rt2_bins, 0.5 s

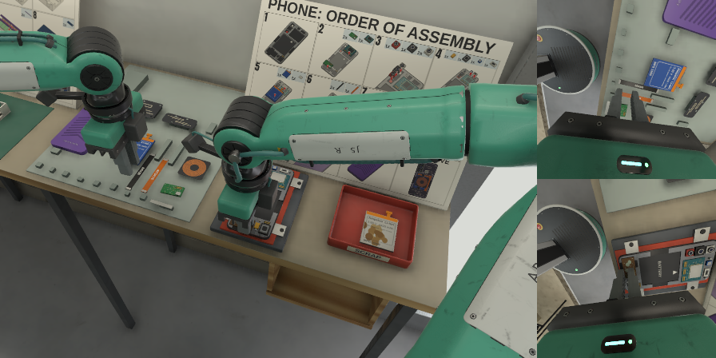R 473 -158 30, 0 0 -100, 96 -30 0, 7. L 572 54 56, 0 0 -100, 98 -22 0, 17. Camera 97 -178 594, 64 -2 -77, 2 -100 5

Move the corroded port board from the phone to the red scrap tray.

0 128 128 139 128 128 128 254 128 128 128 128 128 128 216
